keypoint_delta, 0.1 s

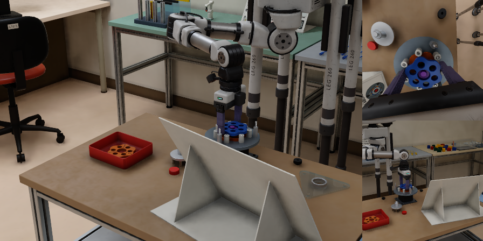R 140 693 1539, 0 100 0, 60 0 80, 85. Base. Camera 1591, -1 40 92, 100 1 0

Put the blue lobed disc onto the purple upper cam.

R500506500506500508494500492 B500500500
